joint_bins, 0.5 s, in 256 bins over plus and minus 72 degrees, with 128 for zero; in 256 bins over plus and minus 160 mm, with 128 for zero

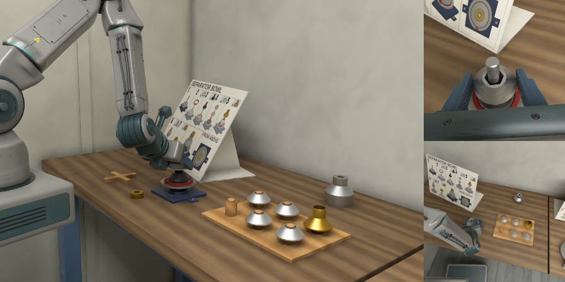R joints -4 45 -39 143 133 76 18, 493 -114 885, 82 19 -55, 25 -97 3, 57. Torso joints 524. Base. Camera -319 -883 1201, 76 61 -22, 63 -77 3

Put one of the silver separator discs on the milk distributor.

131 136 132 126 133 133 124 121 128 128 128 128
